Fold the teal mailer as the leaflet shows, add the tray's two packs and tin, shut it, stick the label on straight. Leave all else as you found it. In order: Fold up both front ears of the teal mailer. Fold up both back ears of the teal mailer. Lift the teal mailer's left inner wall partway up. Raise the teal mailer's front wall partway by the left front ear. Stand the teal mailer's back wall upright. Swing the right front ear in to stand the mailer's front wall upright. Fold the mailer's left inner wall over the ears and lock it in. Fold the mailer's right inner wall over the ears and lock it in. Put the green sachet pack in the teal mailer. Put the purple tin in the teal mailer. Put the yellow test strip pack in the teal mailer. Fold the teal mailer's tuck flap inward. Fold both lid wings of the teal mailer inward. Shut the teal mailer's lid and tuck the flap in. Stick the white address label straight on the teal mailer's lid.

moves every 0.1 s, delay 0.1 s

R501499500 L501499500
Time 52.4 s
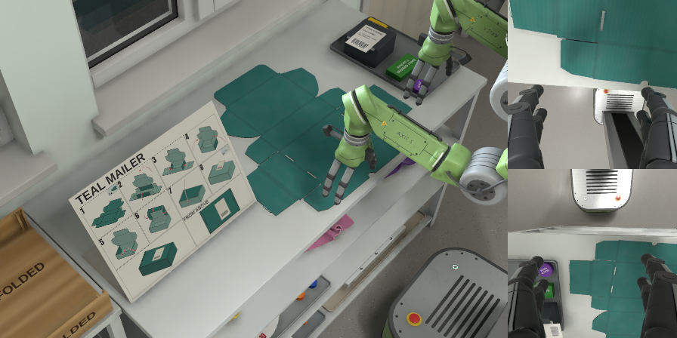C549 R613793576500600500434500425126t518426647i518574647m482574647r482426647e682755551 L558817515500600500566500575126t518574647i518426647m482426647r482574647e623768475

hold
R501500499
L501500499
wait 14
R501499502501499500500 L498499502500502500500t500499500i500501500m500501500r500499500
R500498514507496500500t500506500i500494500m500494500r500506500 L484499513501511500500t500494500i500506500m500506500r500494500
R500498529513492500500t500512500i500489500m500489500r500511500e497507501 L469499526502522500500t500488500i500512500m500512500r500488500e484500509
R499496543519488499500t500511500i500489500m500489500r500511500 L467498532503531501500t500489500i500511500m500511500r500489500
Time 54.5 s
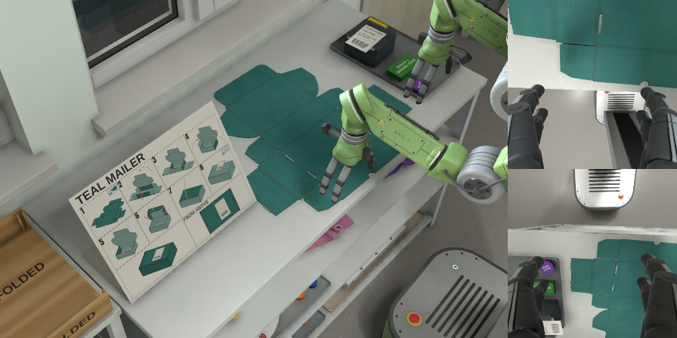C549 R613792580500600507438505422123t518430647i518570647m482570647r482430647e681756552 L554817519500600501574499567123t518570647i518430647m482430647r482570647e616768480

R498492552523485498500t500509499i500490499m500490499r500510499 L473496532503537500500t500491500i500511500m500511500r500489500
R497487554525484496500t500506500i500489500m500489500r500511500 L487493526504541500500t500494500i500511500m500511500r500489500
R497483552526484495500t500505500i500489500m500489500r500511500 L500492520505542501500t500495500i500511500m500511500r500489500
R496477550527484495500t500505500i500488500m500488500r500512500 L509491516505543501500t500495500i500511500m500511500r500489500
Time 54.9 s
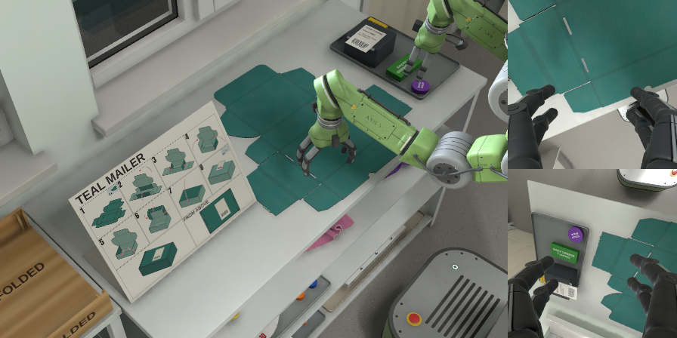C549 R612788604499592539457535417096t518442647i518555647m482555647r482445647e679758553 L544815531502600505599497516096t518557647i518445647m482445647r482555647e606767486

R495474547527484494500t500507500i500489497m500489497r500511497 L513491514505543501500t500493500i500511497m500511497r500489497
R493471544526484492500t500508500i500489492m500489492r500511492 L513492514505543501500t500492499i500511492m500511492r500489492
R491468541526484492500t500508500i500487486m500487486r500513486 L512492514505543502500t500492499i500512486m500512486r500488486
R489465537526484491500t500509497i500488487m500488487r500512487 L511492513505543502500t500491496i500512487m500512487r500488487
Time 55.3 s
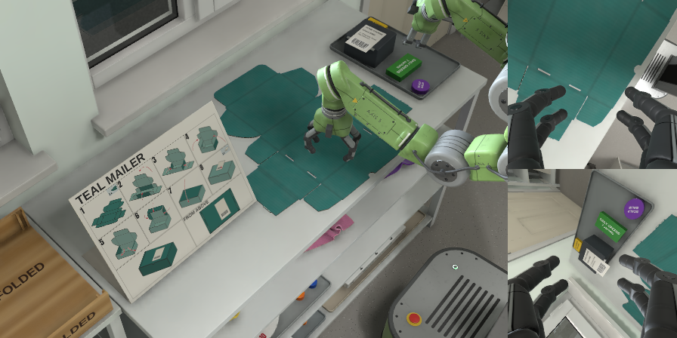C549 R609776625495572570482568429072t518451647i518539641m482539641r482461641e678761554 L549812538505599510588500453072t518548646i518461641m482461641r482539641e607767488

R488463533526485490500t500509493i500489492m500489492r500511492 L512493512506543503500t500491493i500511492m500511492r500489492
R487461528526485489500t500509490i500495497m500495497r500505497 L512493511506543503500t500491490i500505497m500505497r500495497
R485460524526485489500t500511487i500497499m500497499r500503499 L512493510506543504500t500488488i500503499m500503499r500497499
R484460518526486488500t500511491i500497500m500497500r500503500 L511493511507542504500t500490492i500504500m500504500r500496500
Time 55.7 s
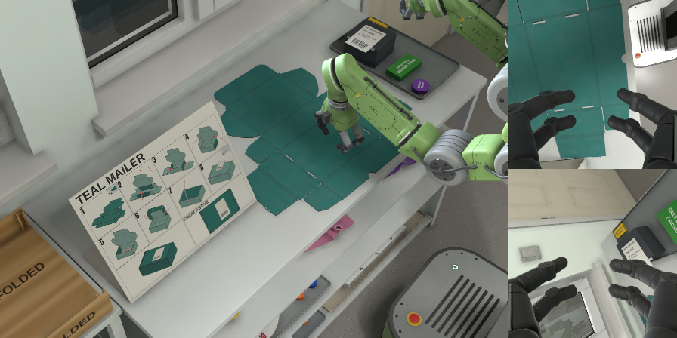C549 R603759640486543589508590458047t518464638i518528631m482528631r482472631e676763555 L554809544509599514541509409048t518536637i518472631m482472631r482528631e607768489

R482459514526486487500t500508495i500497500m500497500r500503500 L511493511508542504500t500492496r500497500
R481460510526486487500t500504500i500499500m500499500r500501500 L510494510508543504500t500498501i500501500m500501500r500499500
R480461505526487487500t500499502i500492497m500492497r500508497e501500501 L510493510508543504500i500508496m500508496r500491496
R478462500526487486500t500502500i500499500m500499500r500501500 L510493510507542504500t500497499i500501500m500501500r500499500
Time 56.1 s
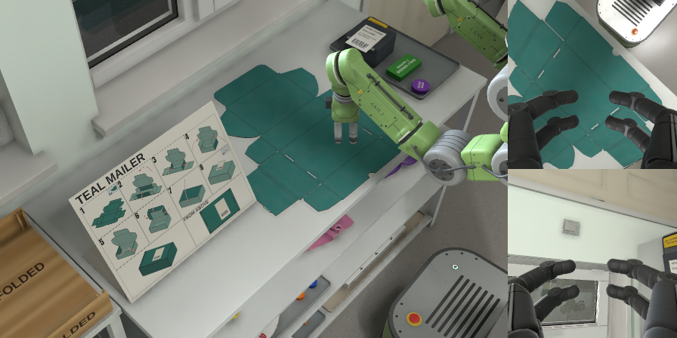C549 R594741646472512595532595498035t518473632i518525631m482525631r482475631e676763555 L559806549513597518477521405036t518527632i518475631m482475631r482525631e606769490

R477464496526487485500e500501501 L509494510507539504500t500497498i500499501m500499501e498493504
R476467491526488485500t500503498e500501501 L506496506505525503500
R476470488526488485500
R475475484526488485500 L501500499i500499500m500499500r500501500
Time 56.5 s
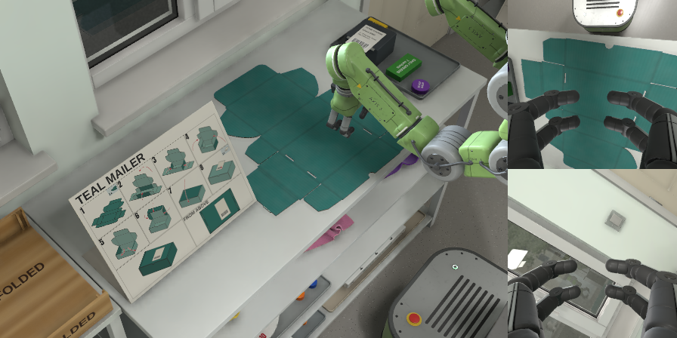C549 R583726644455485588549578538032t518475631i518524631m482524631r482476631e675763556 L562804552517597520436526427033t518525631i518476631m482476631r482524631e606767491

R475477480526488485500
R475481477526489484500
R476486475526489484500
R476491473526489484500
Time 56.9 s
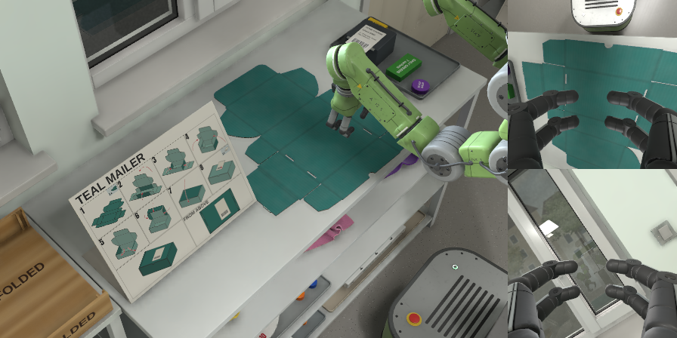C549 R571716635436467570555544571032t518476630i518524631m482524631r482476631e675762556 L562804552517597520436526427033t518525631i518475631m482475631r482524631e606768491

R477495472526489484500
R478500470526489484500
R479505469525489484500
R481509468525489484500
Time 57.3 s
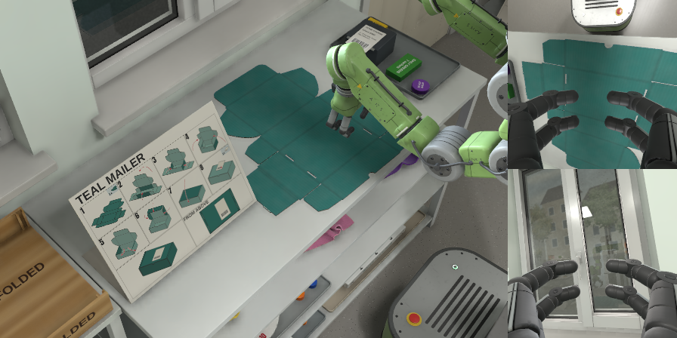C549 R560715622419463545549499587032t518476630i518524631m482524631r482476631e676757556 L562804552517597520437526427033t518525631i518475631m482475631r482524631e606768491

R483514468526488483500e499496502
R486519469526488483500e497503504
R488524470525488483500e497503504
R491527472525488484500
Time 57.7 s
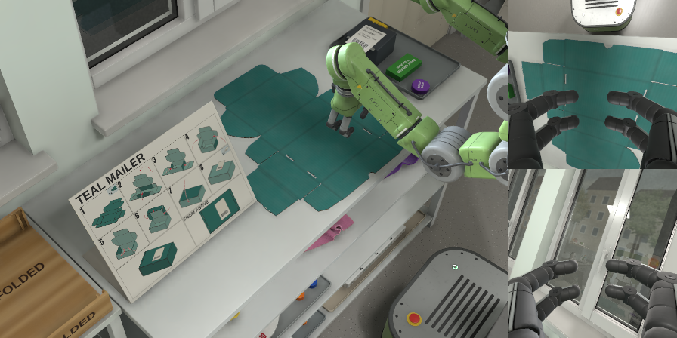C549 R552722608405473517528456585032t518476630i518524631m482524631r482476631e676757557 L562804552517597520437526427033t518525631i518475631m482475631r482524631e606768491

R494531473524488484500
R497534474524487484500
R500537476524487484500
R504539480524487484500
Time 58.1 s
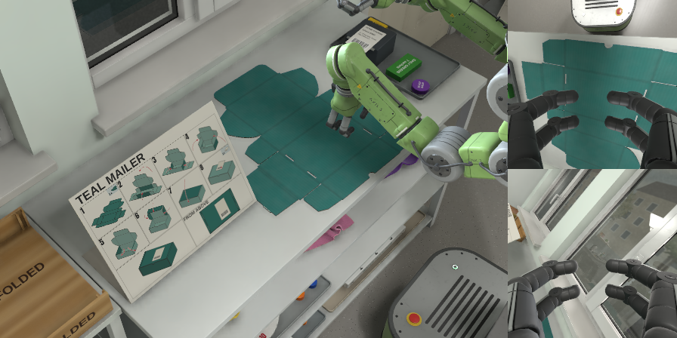C549 R550737596400494494500424565032t518476630i518524631m482524631r482476631e675757558 L562804552517597520437526427033t518525631i518475631m482475631r482524631e606768491

R508541482524486484500
R512542485523485483500
R515543488522485483500
R519543491522485484500
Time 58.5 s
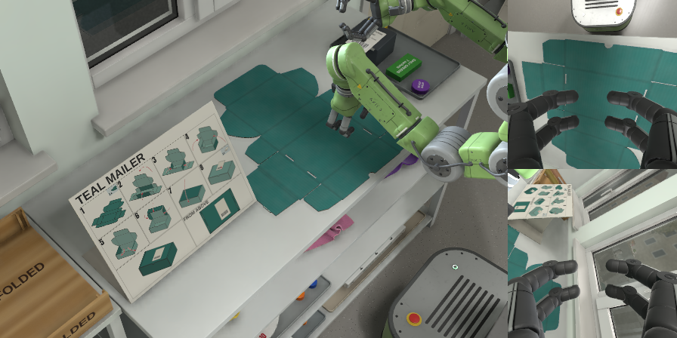C549 R553756588406524476469410531032t518476630i518524631m482524631r482476631e674757559 L562804552517597520437526427033t518525631i518475631m482475631r482524631e606768491

R523543494522485484500e498495503
R527542498521484483500
R530541500520483482500e495500505
R533540504519483482500e495502505
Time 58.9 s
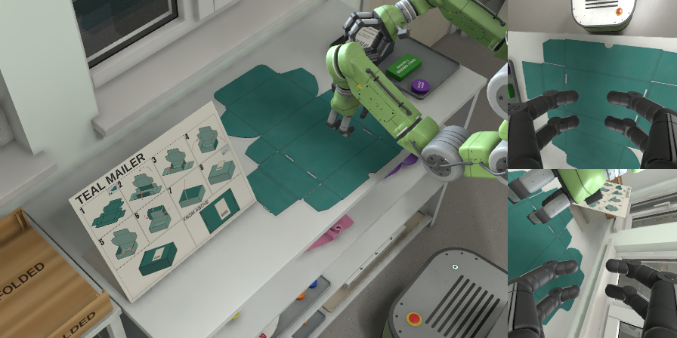C549 R564776586422554469445417493032t518476630i518524631m482524631r482476631e674756560 L562804552517597520437526427033t518525631i518475631m482475631r482524631e606768491

R536538508518483482500e496500504
R539534511518483482500
R542531513517482481500
R545528516516481480500
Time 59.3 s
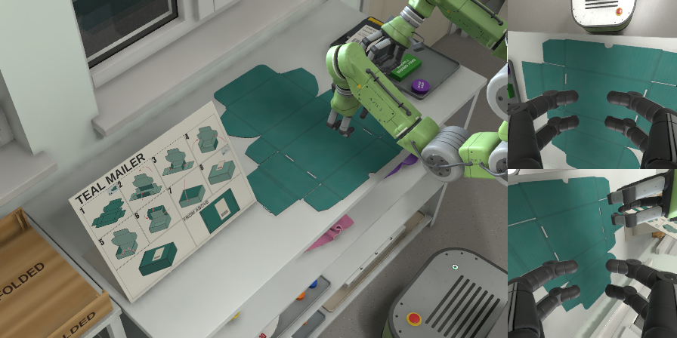C549 R581793590448580471433441456032t518476630i518524631m482524631r482476631e673756562 L562804552517597520437526427033t518525631i518475631m482475631r482524631e606768491

R545524518515482481500
R539518517512485483500
R531512513509488487500
R518505507505493492500
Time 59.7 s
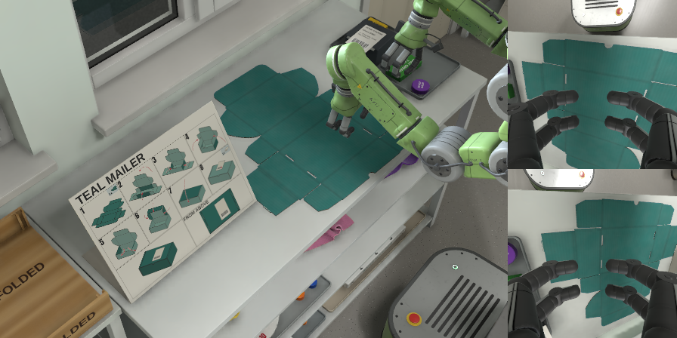C549 R600803598478595479435469430032t518476630i518524631m482524631r482476631e673755562 L562804552517597520437526427033t518525631i518475631m482475631r482524631e606768491

R506501502
hold
hold
hold
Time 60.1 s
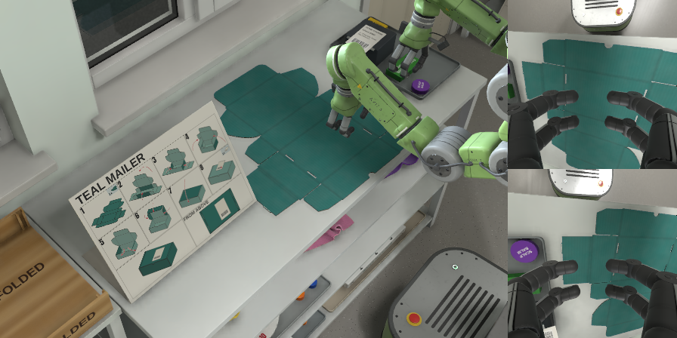C549 R603804599483597481437474427032t518476630i518524631m482524631r482476631e672755563 L562804552517597520437526427033t518525631i518475631m482475631r482524631e606768491

hold
R501499499 L502499499
hold
R501499499
hold
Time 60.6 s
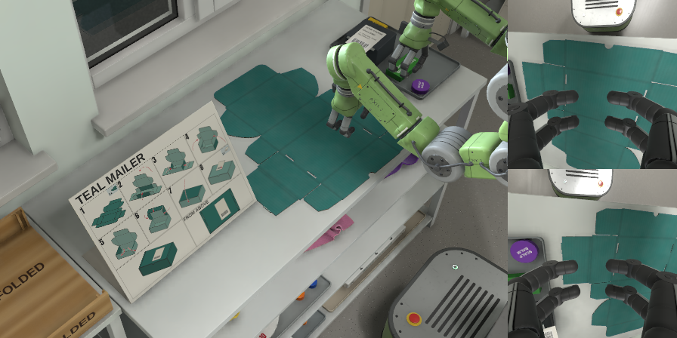C549 R603804599483597481437474427032t518476630i518524631m482524631r482476631e672755563 L562804552517597520437526427033t518525631i518475631m482475631r482524631e606768491

hold
B500504499
B500515496
R500499498 L500499498 B501529491
B502542487
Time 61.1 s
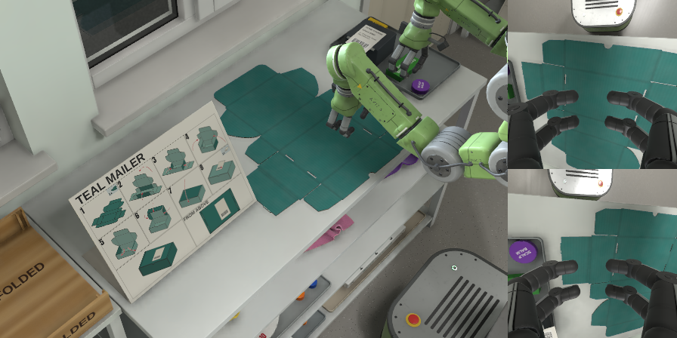C549 R602804598482596480436473428032t518476630i518524631m482524631r482476631e669755558 L561804551516597519436525428033t518525631i518475631m482475631r482524631e602768487

B502548485
B502548486
B502540488
B501527492
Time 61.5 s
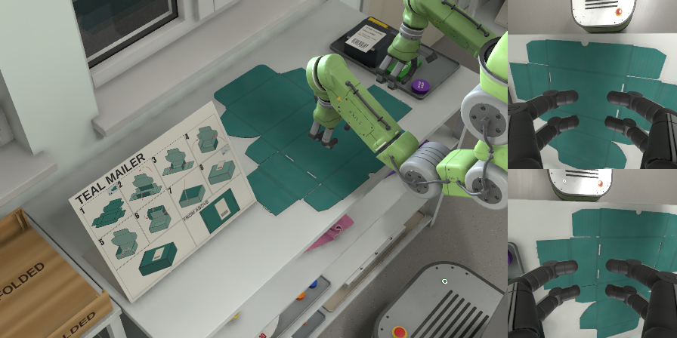C549 R590804584482597482433475430032t518476630i518524631m482524631r482476631e658755544 L547804539518596519433526430033t518525631i518475631m482475631r482524631e588768476

B500512496
hold
hold
hold
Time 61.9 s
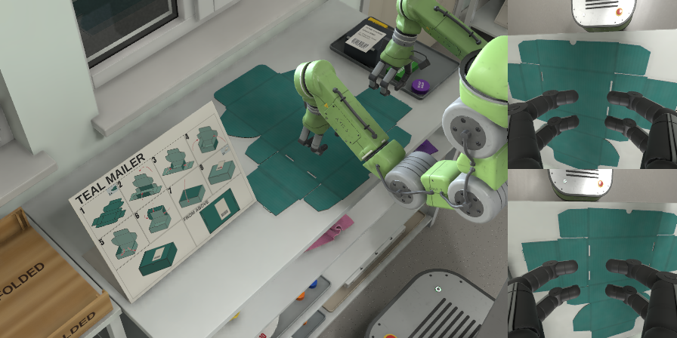C549 R589804582482597482432474431032t518476630i518524631m482524631r482476631e656755542 L545804538518597519432526431033t518525631i518475631m482475631r482524631e586768474

hold
hold
hold
hold
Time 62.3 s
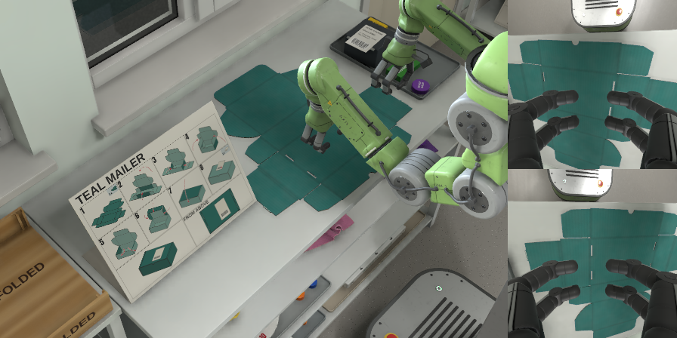C549 R589804582482597482432474431032t518476630i518524631m482524631r482476631e656755542 L545804538518597519432526431033t518525631i518475631m482475631r482524631e586768474

hold
hold
R501501500 L501501500
R500507499e499508501 L500507499e499508501
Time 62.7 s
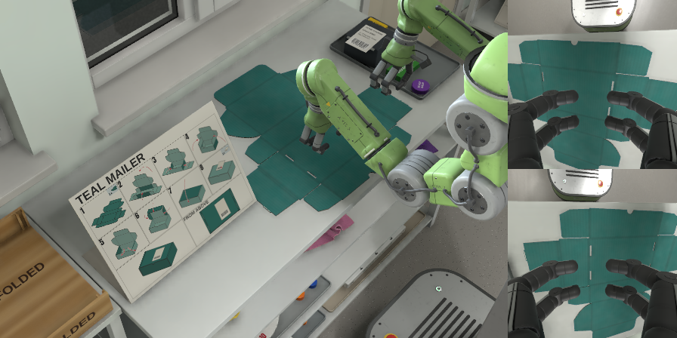C549 R589804582482597482432474431032t518476630i518524631m482524631r482476631e656755542 L545804538518597519432526431033t518525631i518475631m482475631r482524631e585768474

R500513499e499515501 L500513499e499515501
R500515499e500516500 L501516499e500516500
R501510500e500511500 L501511499e500511500
hold
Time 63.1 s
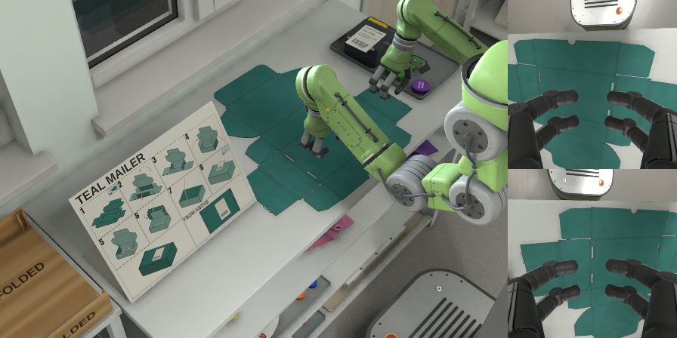C549 R588810582482597482432474431032t518476630i518524631m482524631r482476631e656761542 L545810538518597519432526431033t518525631i518475631m482475631r482524631e586774474

R501500499
hold
hold
L500499500
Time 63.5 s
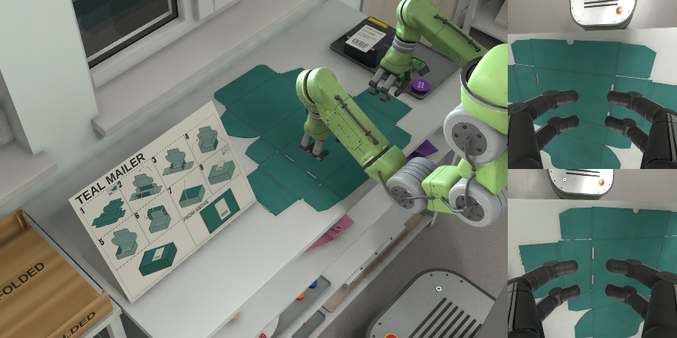C549 R589810582482597482432474431032t518476630i518524631m482524631r482476631e656761542 L545810537518597519432526431033t518525631i518475631m482475631r482524631e586774474

R505506498 L498505494
R515521496500501500500 L494520480500501500500
R524535493 L491532467
R527539492500502500500 L490536463500501500500
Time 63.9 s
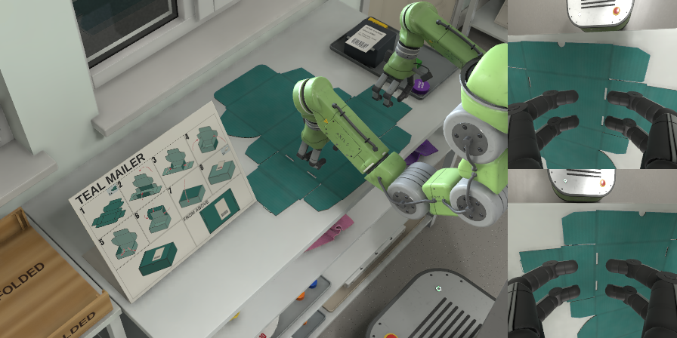C549 R594819581482597482432474432032t518476630i518524631m482524631r482476631e661765538 L543818530518597519432526432033t518525631i518475631m482475631r482524631e587778470

R527539492 L489537463500502500500
R525539492500502500500 L489537463
R519534494 L491534469499501501500
R510525496 L496527483499501501500
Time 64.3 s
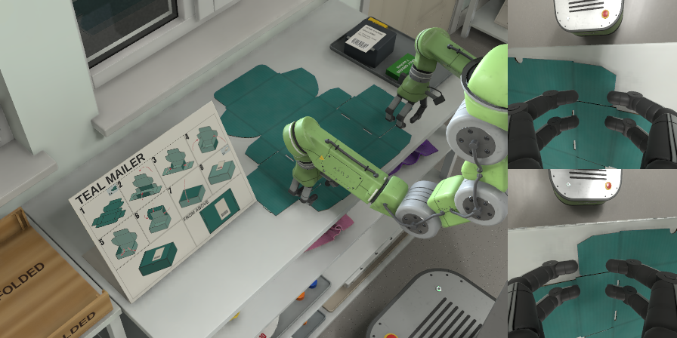C549 R604835577481597482430474434032t518476630i518524631m482524631r482476631e668771532 L538834515519596518430526433033t518525631i518475631m482475631r482524631e591784464

R503517498 L499520494
R500514498 L501516499
R499511498 L502513501
R500506498
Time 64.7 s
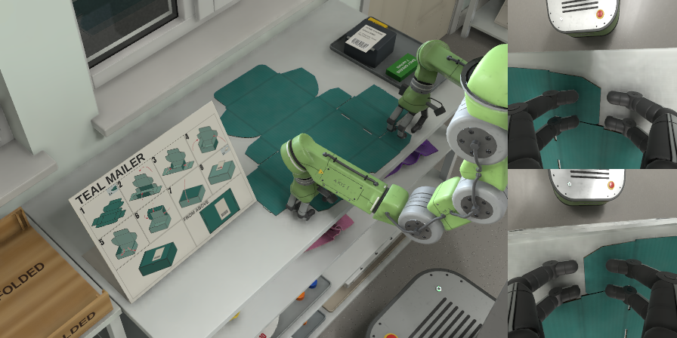C549 R605841577482597482430475433032t518476630i518524631m482524631r482476630e668773531 L537841513518597517430525433033t519524630i518475631m482475631r482524630e592786463

hold
Rt500499501
Rt500499502r500499501
R499505498r500498501 L503505501
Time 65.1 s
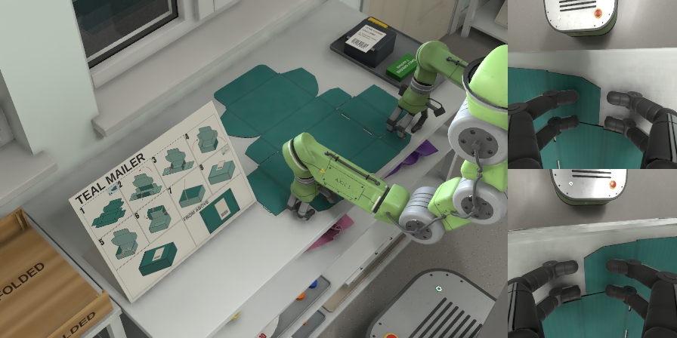C549 R605841577482597483430476433031t518476630i518524631m482524631r482476630e668773531 L537841513517597517429524433033t518524630i518475631m482475631r482524630e592786463

R497504496 L504504504t500501502r500501501
R494503494 L506503506
R492502494 L506502507r500501501
R493500495 L506500506
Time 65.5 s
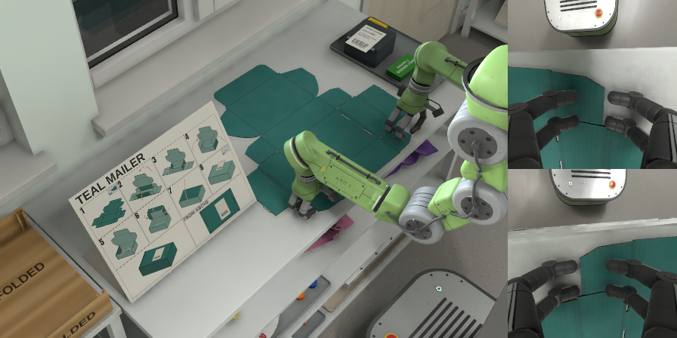C549 R603841576483597483430476433033t518475630i518524631m482524631r482475630e667773532 L539841515517597517429524433034t518525631i518475631m482475631r482524631e592786463

R496496496 L504497504
R498492497t500501501 L503493502t500499501
R498488497 L504488502t500497500
R497485496t500504499r500502499 L505484503t500496499r500498499
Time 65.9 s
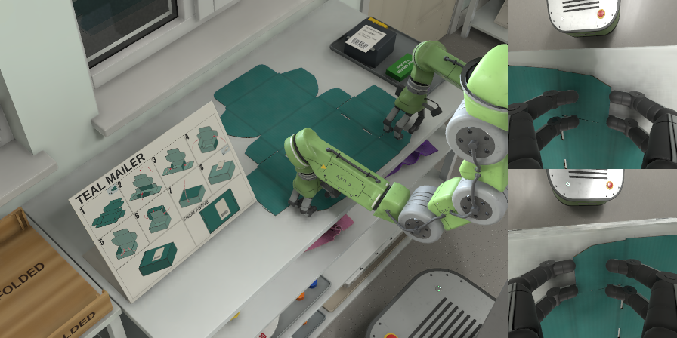C549 R602838575482597482430475433035t518472633i518524631m482524631r482473632e668772531 L539838516518597517430525433036t518528633i518475631m482475631r482527632e592785463

R495482494r500503499 L507482505r500497499
R491479491t500506498r500504499 L510480509t500494498r500496498
R486478486r500505499 L515478514
R482479482t500508498 L520480518t500495498i500502499m500502499
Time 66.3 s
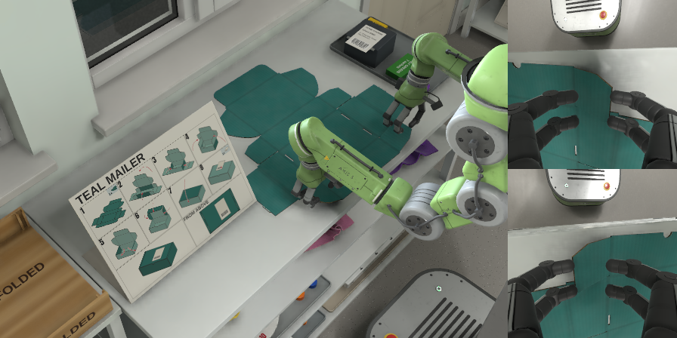C549 R599829572482597483430475433036t518472632i518524631m482524631r482473631e667769531 L542829519517597517429524433036t518528631i518475631m482475631r482527631e592783464

R478484478t500505498i500498499m500498499r500504499 L523485521t500495498i500506498m500506498r500494498
R476491476t500504499i500495498m500495498r500504499 L525491523t500496499i500506498m500506498r500494499e504500502
R476498476t500502499i500494497m500494497r500503499 L526497523t500497500i500505498m500505498e504502502
R477504477i500496498m500496498r500502500 L525503523t500498501i500504498m500504498r500496500e504503502
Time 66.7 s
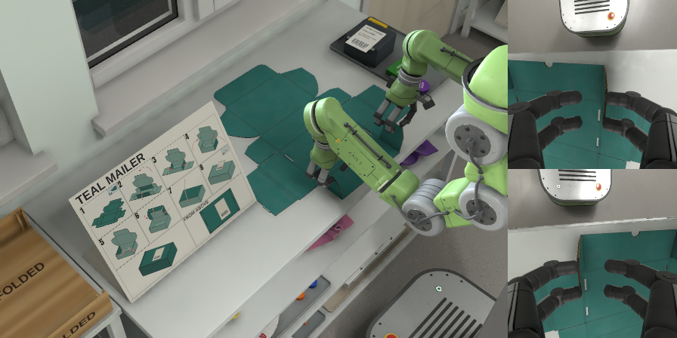C549 R589823563482597483430475433025t518479628i518520629m482520629r482480627e665767532 L552823528518597517430525433024t518521628i518481629m482481629r482520627e594782465

R478511478t500500502i500499500m500499500r500500502 L523511521t500500502i500501500m500501500r500499501
R482518481t500498503i500502502m500502502r500498503 L520518517t500502502i500498501m500498501r500502502
R487524487t500497503i500505503m500505503r500494504 L514524512t500503502i500495503m500495503r500506504
R493527492i500505502m500505502r500493503 L508528506t500504501i500493502m500493502r500508503
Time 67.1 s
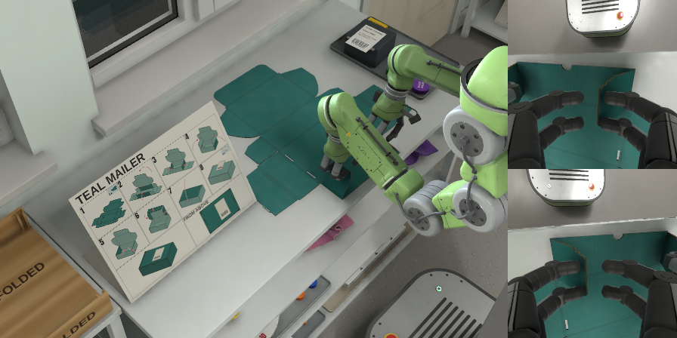C549 R581830556482597482430475434027t518478630i518521630m482521630r482479629e661770532 L560830536518597517430525433025t518522630i518480629m482480629r482520629e595784466

R500529498t500498501r500494502 L502529500t500503501r500508503
R504524502t500499500r500495501 L499523497
R503512501 L499512497i500499500m500499500r500504501
R503497501 L499497498r500504502
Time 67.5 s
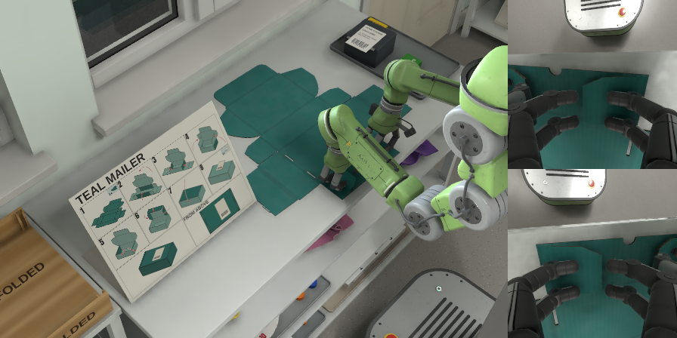C549 R581839556481597482430474434030t518477630i518524631m482524631r482476629e661773532 L560839535518597518430525434032t518523629i518475630m482475630r482524629e596786465

R506476504t500498501 L497476495r500505503
R508457507r500498502 L493457492
R512450510 L489450488r500501501
R513458510r500502500 L490458488r500498499
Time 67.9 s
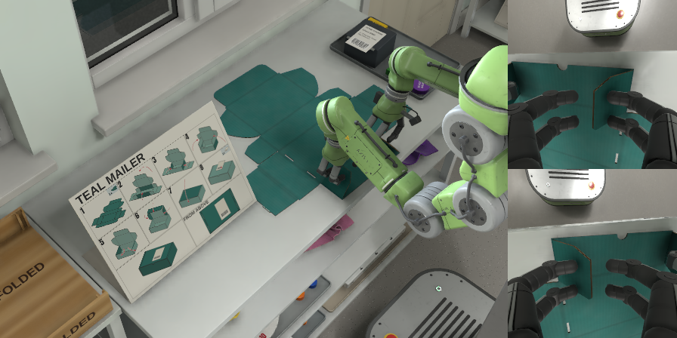C549 R585825559481597482430474434032t518475631i518524631m482524631r482473632e664768532 L556824532518597518430526434033t518525631i518475630m482475630r482528632e595782465

R507476506r500503499 L494477493r500497498
hold
R500499500 Lr500498499
L500499500r500499500
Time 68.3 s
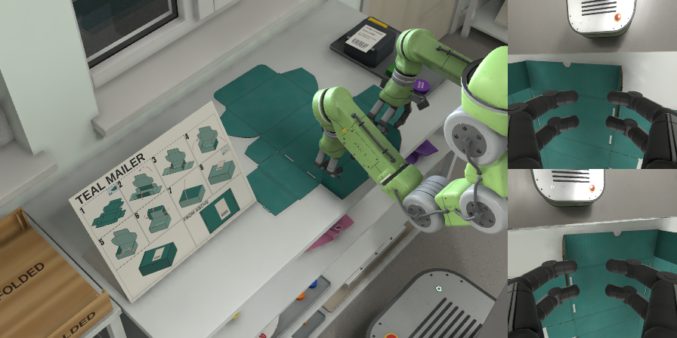C549 R586819560481597482430474434032t518475631i518524631m482524631r482475631e664766532 L555819531519597518430526434033t518525631i518475630m482475630r482525630e594780466

hold
hold
hold
R508502504506500495500 L496502493495500506500
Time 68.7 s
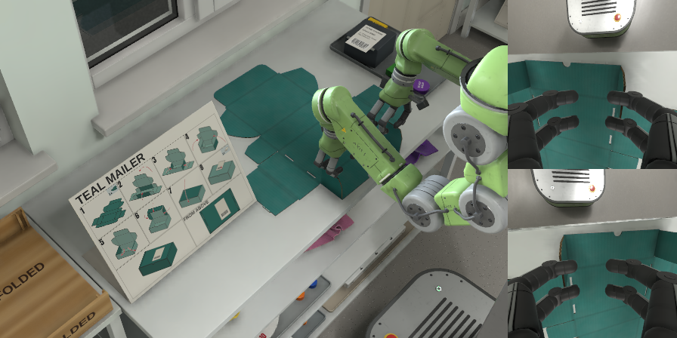C549 R586819560481597482430474434032t518475631i518524631m482524631r482475631e664765532 L555819531519597518430526434033t518525631i518475630m482475630r482525631e594779466

R514506509511500489500t500503500i500497500m500497500r500503500 L490506486489500511500t500497500i500503500m500503500r500497500
R516511510512500487500t500505500i500496500m500496500r500505500 L489510484488500512500t500495500i500505500m500505500r500495500
R515515509511500489500i500495500m500495500r500506500 L490514486490500511500r500495500
R509521505507500493500t500503500i500495500m500495500r500506500 L494521491494500507500t500497500i500505500m500505500r500495500
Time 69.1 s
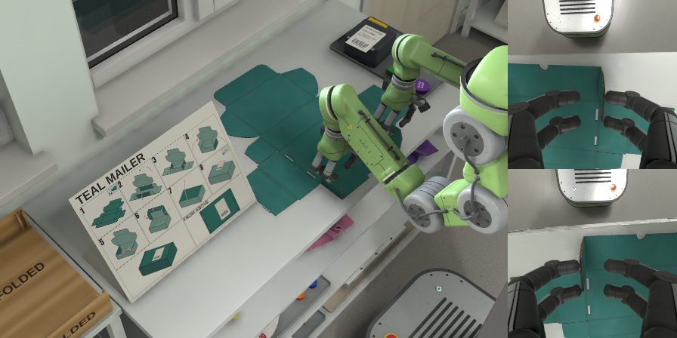C549 R593823565498600498427497431025t518479631i518520631m482520631r482479631e663766531 L550823524502600502427503431025t518520631i518479630m482479630r482521631e595781465

R503525501t500502500i500495500m500495500r500506500 L499525496498500503500t500498500i500505500m500505500r500495500
R501524500t500503500i500495500m500495500r500506500 L501524499t500498500i500505500m500505500r500495500
R501519500t500503500i500495500m500495500r500506500 L501520500t500497500i500505500m500505500r500495500
R501511499t500504500i500495500m500495500r500506500 L501511500t500496500i500505500m500505500r500495500
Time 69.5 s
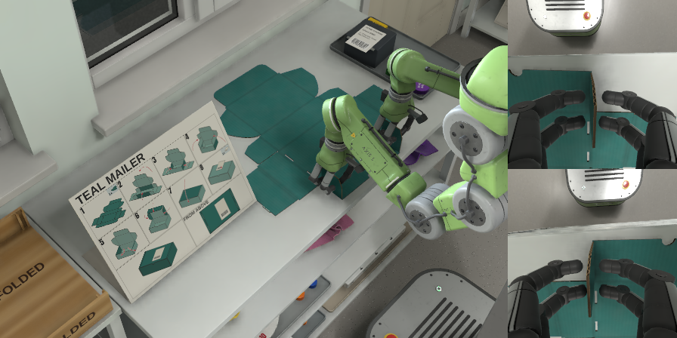C549 R594833565501600500428500431016t518483631i518515631m482515631r482487631e663770531 L549833523500600500427500431017t518518631i518485630m482485630r482515631e596785464

Rt500504500i500495500m500495500r500506500 Lt500496500i500505500m500505500r500495500
Rt500504500i500495500m500495500r500506500 Lt500496500i500505500m500505500r500495500
Rt500504500i500495500m500495500r500506500 Lt500496500i500505500m500505500r500495500
Rt500504500i500495500m500495500r500504499 Lt500496500i500505500m500505500r500495500
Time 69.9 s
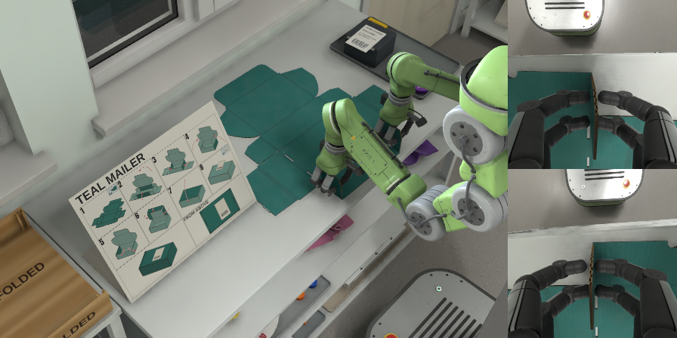C549 R594834565500600500427500431005t518488631i518509631m482509631r482493632e663770531 L549834523500600500427500431006t518513631i518491631m482491631r482509631e597785464

Rt500505500i500500499m500500499r500501499 Lt500495500i500505500m500505500r500495500
Rt500505500 Lt500495500i500500499m500500499r500500499
Rt500505499 Lt500495500i500499500m500499500r500500499
Rt500500499i500497499m500497499r500503498 Lt500499498i500504497m500504497r500495497
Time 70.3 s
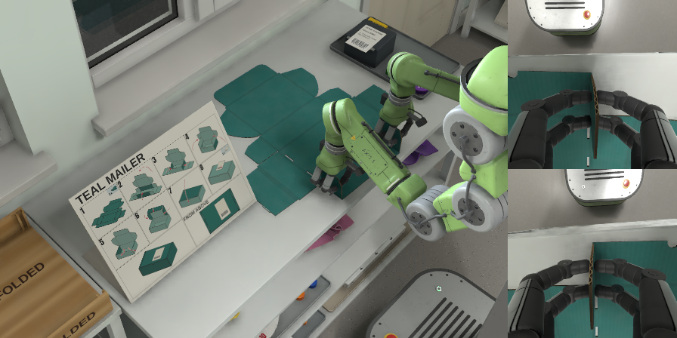C549 R594834565500600500427500431001t518493631i518510631m482510631r482492631e663770531 L549834523500600500427500431000t518508632i518491631m482491631r482509631e597785464

Rt500501498i500493497m500493497r500506496 Lt500498497i500509496m500509496r500492496
R501500501t500503497i500490495m500490495r500509495 L501500501t500497496i500512494m500511494r500490495
R506499509t500504497 L507500508t500496497i500510495
R511498516500499500500 L513500513499499500500i500509495m500509495
